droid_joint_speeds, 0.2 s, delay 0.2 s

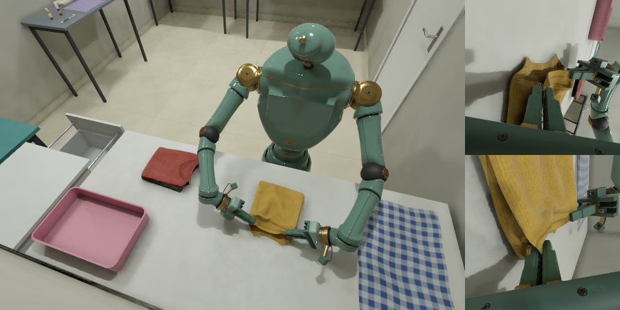R joints 62 26 -51 63 130 -74 28, 611 -76 46, 8 88 -48, -8 48 87, 3. L joints 64 22 -48 55 131 -84 27, 616 77 46, 1 -87 -49, -11 -49 87, 4. Torso joints 261. Base. Camera 1000 4 964, -59 -22 -78, -32 95 -3

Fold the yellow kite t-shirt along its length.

[0.13, -0.10, -0.10, -0.21, -0.06, -0.07, 0.12, 1.00, 0.14, -0.10, -0.09, -0.24, -0.06, -0.08, 0.10, 1.00, 0.000, 0.000, 0.000, 0.00]
